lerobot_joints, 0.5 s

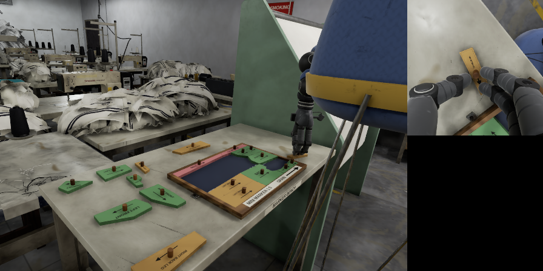R joints 78 85 -124 125 -51 -25 -9, 365 -527 37, 0 0 -100, -64 77 0, 13, tips 0 -18 176, 15 17 178, -15 17 178. Torso joints 901. Base. Camera 47 505 427, 59 -73 -33, -76 -64 5
{"j1.pos": 78.1, "j2.pos": 85.1, "j3.pos": -123.5, "j4.pos": 124.9, "j5.pos": -51.0, "j6.pos": -25.4, "j7.pos": -8.5, "grip.pos": 8, "thumb_x.pos": 0.0, "thumb_y.pos": -17.9, "thumb_z.pos": 176.2, "index_x.pos": 15.2, "index_y.pos": 17.4, "index_z.pos": 177.6, "middle_x.pos": -15.2, "middle_y.pos": 17.4, "middle_z.pos": 178.0, "t1.pos": 900.8, "forward.pos": 0.0, "left.pos": 0.0, "turn_left.pos": 0.0}

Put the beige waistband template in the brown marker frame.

{"j1.pos": 77.8, "j2.pos": 85.0, "j3.pos": -123.6, "j4.pos": 124.8, "j5.pos": -50.5, "j6.pos": -25.5, "j7.pos": -8.8, "grip.pos": 3, "thumb_x.pos": 0.0, "thumb_y.pos": -13.9, "thumb_z.pos": 176.9, "index_x.pos": 15.2, "index_y.pos": 12.2, "index_z.pos": 178.1, "middle_x.pos": -15.2, "middle_y.pos": 12.4, "middle_z.pos": 178.5, "t1.pos": 900.9, "forward.pos": 0.1, "left.pos": 0.0, "turn_left.pos": 0.0}
